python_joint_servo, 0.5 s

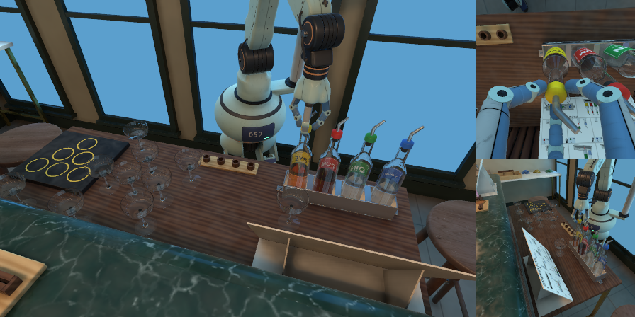R joints -4 7 103 -1 61 -25, 432 25 268, 1 0 -100, 88 48 1, 28, tips 0 -22 146, 20 11 146, -19 11 147. Torso joints 274. Base. Camera 1044 -299 714, -75 16 -64, 21 98 -1
arm.servo_j([-0.061, 0.125, 1.802, -0.013, 1.067, -0.435])
arm.gripper.move(0.028)
arm.move_thumb(0.000, -0.022, 0.146)
arm.move_index(0.020, 0.011, 0.146)
arm.move_middle(-0.019, 0.011, 0.147)
torso.move(0.274)
base.move(0.000, 0.000, 0.000)

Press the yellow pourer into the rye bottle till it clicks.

arm.servo_j([-0.062, 0.113, 1.784, -0.012, 1.097, -0.435])
arm.gripper.move(0.056)
arm.move_thumb(0.000, -0.038, 0.146)
arm.move_index(0.033, 0.019, 0.146)
arm.move_middle(-0.033, 0.019, 0.147)
